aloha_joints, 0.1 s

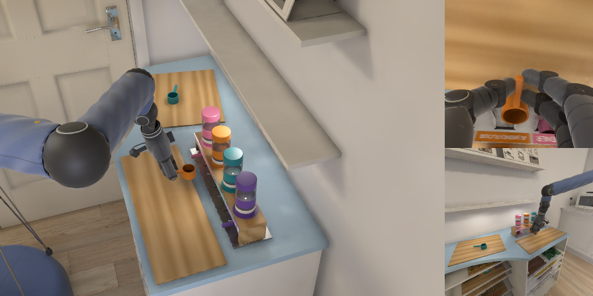R joints 111 55 -121 123 -67 -9 69, 684 -326 70, 22 1 -97, 7 100 2, 4, tips 0 -14 176, 15 13 178, -15 12 178. Torso joints 639. Camera 362 -1403 1152, 32 68 -66, 90 -43 -1
[1.935, 0.962, -2.107, 2.140, -1.165, -0.155, 1.199, 0.03, 0.000, -0.014, 0.176, 0.015, 0.013, 0.178, -0.015, 0.012, 0.178, 0.639]

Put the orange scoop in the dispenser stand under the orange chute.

[1.906, 0.965, -2.111, 2.085, -1.152, -0.165, 1.174, 0.00, 0.000, 0.003, 0.168, 0.015, 0.000, 0.172, -0.015, -0.003, 0.172, 0.639]
